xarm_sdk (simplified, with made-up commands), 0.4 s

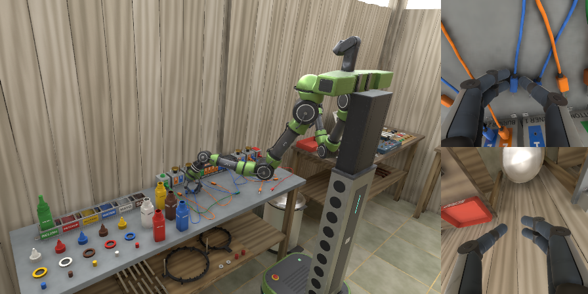R 483 -460 270, 43 -11 -90, 19 98 -3, 23, tips 0 -21 146, 12 19 147, -12 19 147. L 533 554 18, 6 -7 -100, 37 93 -5, 14, tips 0 16 146, 12 -16 146, -12 -15 147. Base. Camera -673 1376 902, 71 -60 -38, -63 -78 5
right.set_servo_cartesian([482.9, -460.1, 270.3, -178.3, 26.0, 169.5])
right.set_gripper_position(153)
right.move_thumb(0.0, -20.6, 145.7)
right.move_index(11.5, 19.2, 146.6)
right.move_middle(-11.5, 19.2, 146.6)
left.set_servo_cartesian([532.6, 554.2, 18.1, -177.3, 4.7, 158.8])
left.set_gripper_position(96)
left.move_thumb(0.0, 15.6, 145.6)
left.move_index(11.5, -16.2, 146.4)
left.move_middle(-11.5, -15.4, 146.6)
base.move(0.0, 0.0, 0.0)

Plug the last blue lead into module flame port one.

right.set_servo_cartesian([483.0, -459.8, 270.5, -178.3, 26.0, 169.5])
right.set_gripper_position(155)
right.move_thumb(0.0, -20.6, 145.6)
right.move_index(11.5, 19.8, 146.8)
right.move_middle(-11.5, 19.4, 147.0)
left.set_servo_cartesian([531.7, 553.2, 16.0, -176.9, 4.6, 158.8])
left.set_gripper_position(59)
left.move_thumb(0.0, 13.8, 144.9)
left.move_index(11.5, -9.7, 146.4)
left.move_middle(-11.5, -14.1, 146.0)
base.move(-0.1, -0.1, 0.0)
